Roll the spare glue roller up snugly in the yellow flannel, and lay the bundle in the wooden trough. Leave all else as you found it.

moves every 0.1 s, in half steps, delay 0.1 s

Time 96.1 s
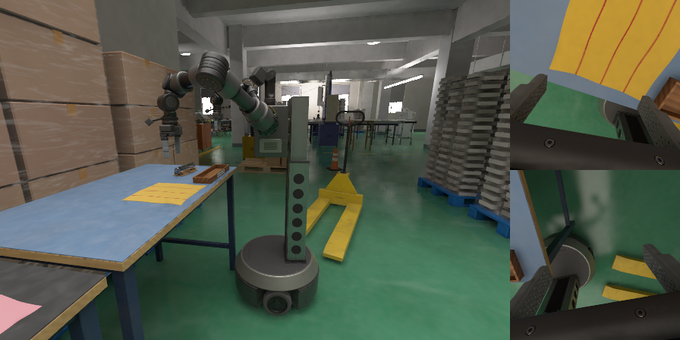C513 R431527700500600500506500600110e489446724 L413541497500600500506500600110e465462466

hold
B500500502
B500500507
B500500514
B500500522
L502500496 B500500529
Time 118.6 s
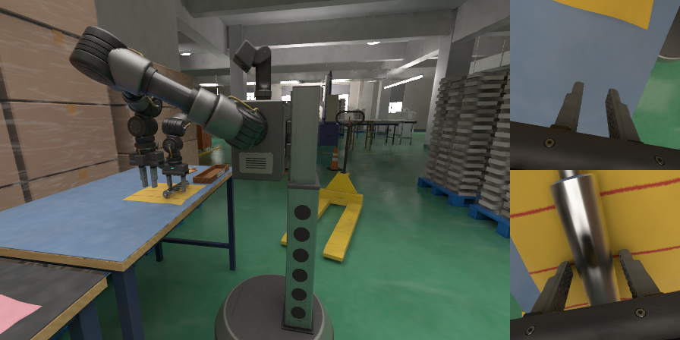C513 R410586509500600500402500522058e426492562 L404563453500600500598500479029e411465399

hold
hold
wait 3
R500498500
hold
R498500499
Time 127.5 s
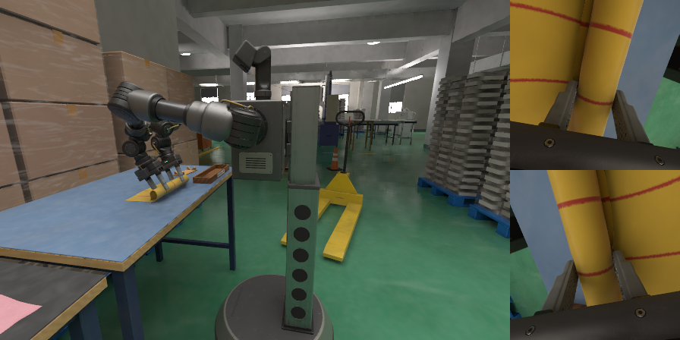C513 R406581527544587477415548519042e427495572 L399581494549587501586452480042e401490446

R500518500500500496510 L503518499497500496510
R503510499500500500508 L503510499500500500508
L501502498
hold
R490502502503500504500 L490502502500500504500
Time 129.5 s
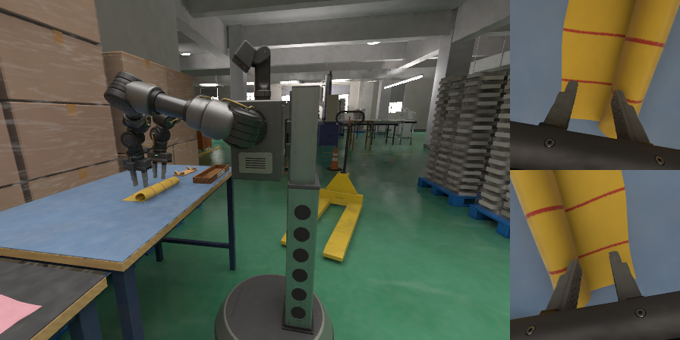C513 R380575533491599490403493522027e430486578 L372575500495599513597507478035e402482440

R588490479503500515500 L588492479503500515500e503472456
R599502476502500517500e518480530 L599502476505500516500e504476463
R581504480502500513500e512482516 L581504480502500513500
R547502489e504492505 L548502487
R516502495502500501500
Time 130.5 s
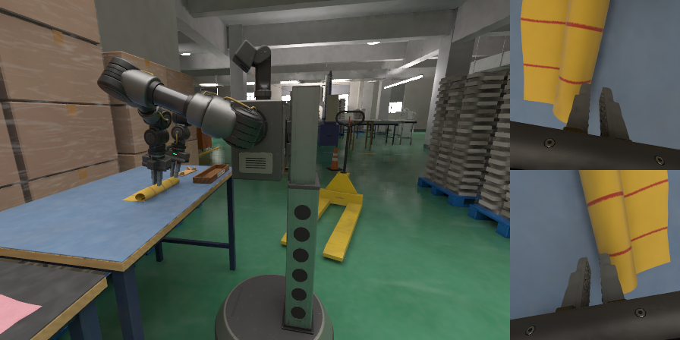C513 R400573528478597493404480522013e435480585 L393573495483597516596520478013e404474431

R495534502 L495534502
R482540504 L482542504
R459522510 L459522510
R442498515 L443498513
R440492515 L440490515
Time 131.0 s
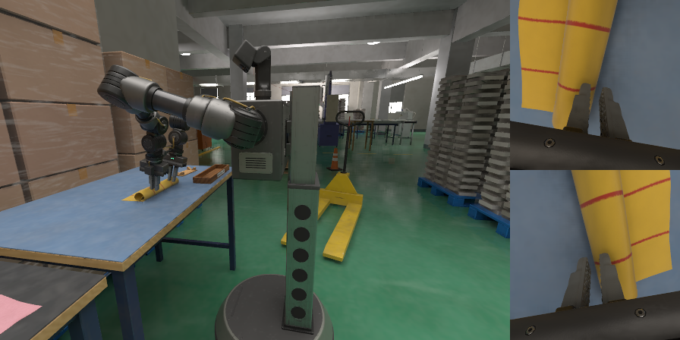C513 R393578530478597493404480522013e433485584 L386578497483597516596520478013e402479433

R442496515 L441494514
R442496515e496498486 L442496515
R442496515 L442496515
R442494515 L444494516e502506522
R442498515 L442498515e502506522
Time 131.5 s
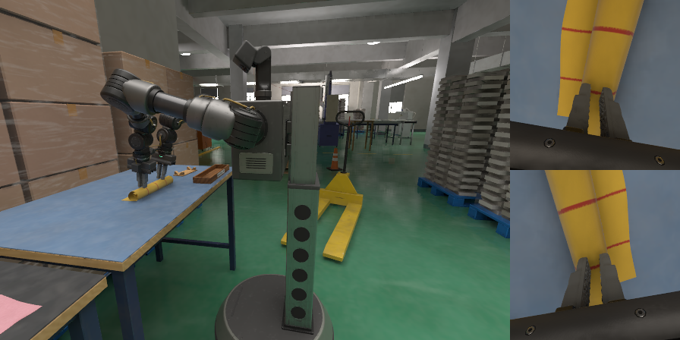C513 R380577533478597493404480521013e432485582 L373577500484597516596520478013e402481436

R442504515 L441504514e501512523
R451500515 L450500512
R470486509 L470486509
R504478500 L504478500
R548480487 L549480490
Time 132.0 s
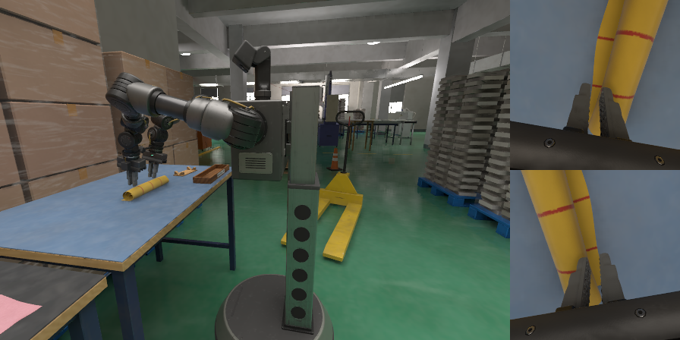C513 R369575535479597493404481522013e430486577 L362575502484597516596519478013e402482441

R578496481 L577496480
R579506479 L581508480e499484463
R558520485 L559520484e498496478
R526534494 L526532494e496512495
R492534502 L492532502e494520506
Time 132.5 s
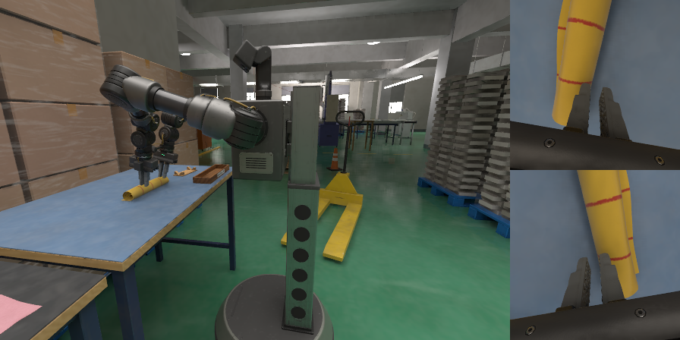C513 R385576532478597493405480522013e433484583 L378576498483597516595520478013e402478435

R461514509 L460516511
R443496513 L443498513
R441492514e491500475 L441492514
R442496515e490502472 L441494514
R441496514e490504472 L441496514
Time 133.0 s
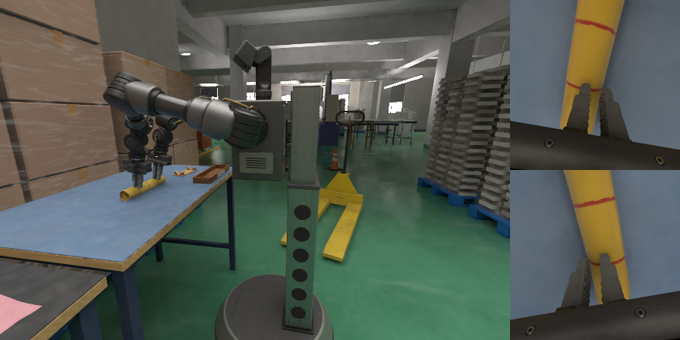C513 R374578534478597493404480522013e431487580 L367577501483597516596520478013e402482438

R440496515e489508469 L441496514
R442496515 L442496515
R442500515 L442498515
R442506515 L441504514
R451496510 L451498510e503532533
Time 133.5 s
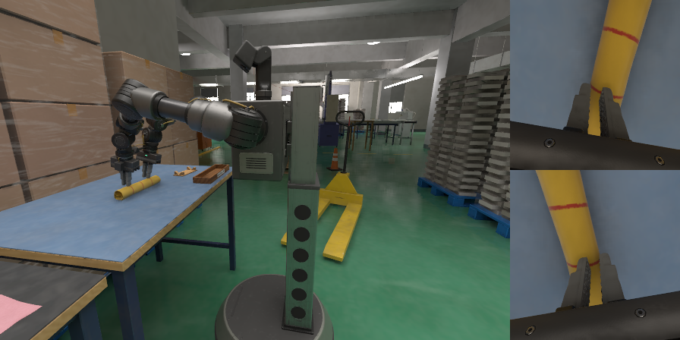C513 R360576537478597493404480522013e428489571 L353576504484597516596520478013e402486447

R473478504 L473476504e503504511
R491464491499500502540 L496458482502500501540
R508466472501500503540 L517452446501500503540
R517478459502500501540 L530462414500500500540
R516490452500500500540 L532470402500500500540
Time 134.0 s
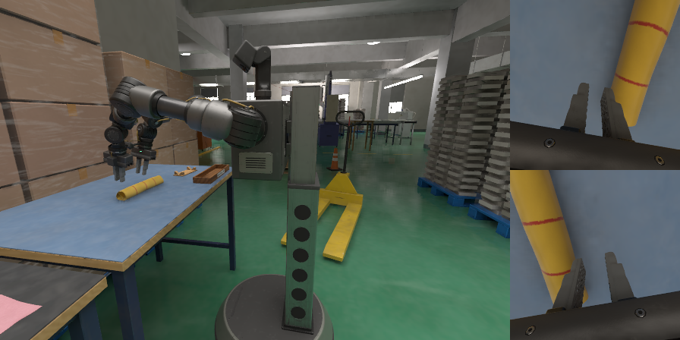C513 R357570534478597493404480521040e427487564 L351568496483597516595520478031e402482439

R514496453500500500538 L529474398501500498540
R515498456 L531474403500500500533e507462393
R517494455500500500500 L534474407e514464401
R518494453 L536474403
R514494460 L528478418
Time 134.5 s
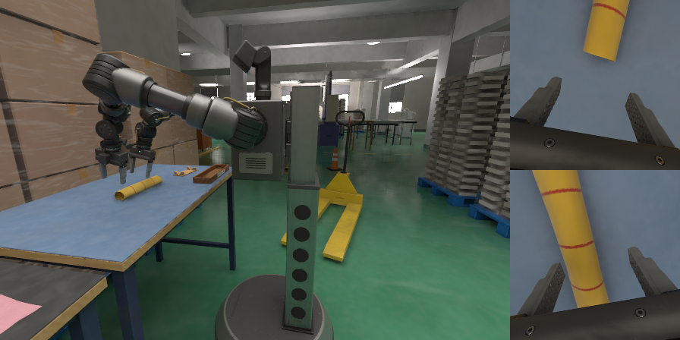C513 R360569524478597493404480522078e427486561 L358562475482597516595521478079e403475417

R508500477 L515488451
R501500494 L503498486499500497500
hold
hold
hold
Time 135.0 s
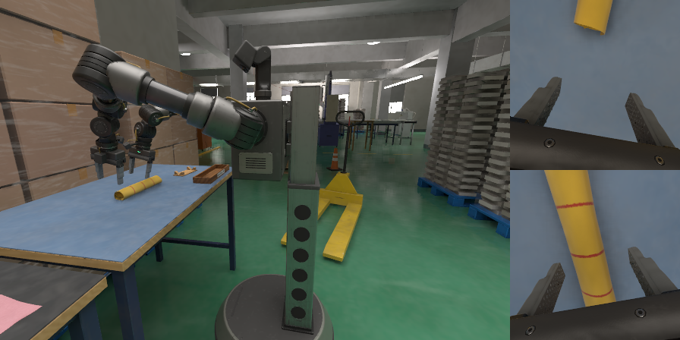C513 R361569520478597493404480522078e427486559 L361560466483597516596520478079e405472406

hold
R501500498
R501500498
hold
hold
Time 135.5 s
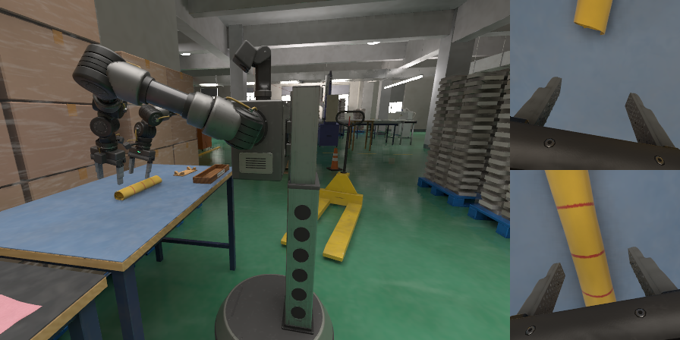C513 R362569519478597493404480522078e426486558 L361560466483597516596520478079e405473406

L502498501
hold
R502502501
R504524497 L500500500
R507550495
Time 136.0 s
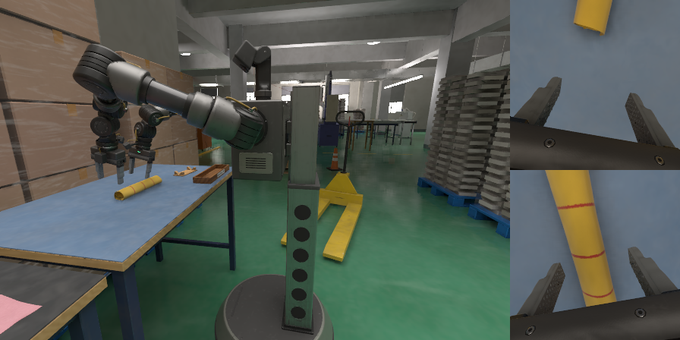C513 R362570519478597493404480522078e426487559 L361560466483597516596520478079e405472406

R505560496
R499552497
R494542499
R495540502e496522491 L501500498
R496526503
